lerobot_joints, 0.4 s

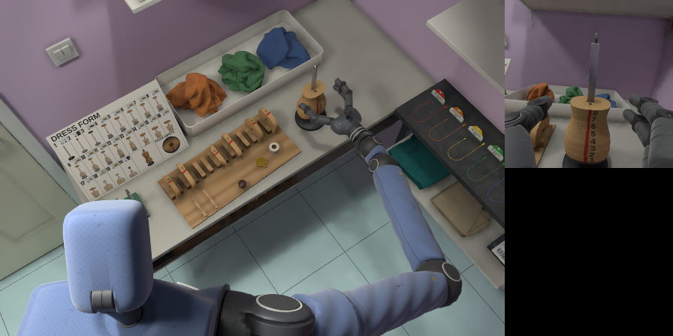R joints 32 45 -51 77 -2 24 141, 974 -271 205, 72 69 -4, 69 -72 1, 129, tips 0 -76 177, 15 78 177, -15 73 178. Torso joints 912. Base. Camera -58 -271 1668, 44 12 -89, 16 -99 -5
{"j1.pos": 32.3, "j2.pos": 45.4, "j3.pos": -50.8, "j4.pos": 77.2, "j5.pos": -2.4, "j6.pos": 24.1, "j7.pos": 140.5, "grip.pos": 84, "thumb_x.pos": 0.0, "thumb_y.pos": -75.8, "thumb_z.pos": 177.0, "index_x.pos": 15.2, "index_y.pos": 77.6, "index_z.pos": 177.4, "middle_x.pos": -15.2, "middle_y.pos": 73.0, "middle_z.pos": 178.5, "t1.pos": 911.9, "forward.pos": 0.0, "left.pos": 0.0, "turn_left.pos": 0.0}

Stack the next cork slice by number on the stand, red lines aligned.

{"j1.pos": 41.4, "j2.pos": 55.0, "j3.pos": -60.9, "j4.pos": 88.9, "j5.pos": -17.3, "j6.pos": 20.2, "j7.pos": 131.0, "grip.pos": 84, "thumb_x.pos": 0.0, "thumb_y.pos": -75.6, "thumb_z.pos": 176.1, "index_x.pos": 15.2, "index_y.pos": 75.2, "index_z.pos": 178.0, "middle_x.pos": -15.2, "middle_y.pos": 74.6, "middle_z.pos": 178.3, "t1.pos": 911.4, "forward.pos": 0.1, "left.pos": 0.1, "turn_left.pos": 0.1}
